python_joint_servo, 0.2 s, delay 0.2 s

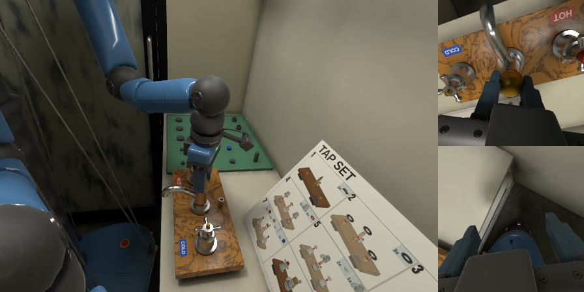R joints 43 -5 121 0 -102 0, 344 -463 132, 18 -16 -97, -68 -73 0, 94. L joints -42 24 86 0 -110 -156, 443 -114 137, 0 0 -100, 30 95 0, 31. Torso joints 792. Base. Camera 433 -507 511, 8 83 -56, 99 -2 11
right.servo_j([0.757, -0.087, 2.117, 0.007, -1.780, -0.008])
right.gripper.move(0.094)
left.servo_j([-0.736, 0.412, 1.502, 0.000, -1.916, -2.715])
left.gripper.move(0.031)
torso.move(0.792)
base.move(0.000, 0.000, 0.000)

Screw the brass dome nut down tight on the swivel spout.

left.servo_j([-0.734, 0.412, 1.502, 0.001, -1.916, -2.245])
left.gripper.move(0.046)
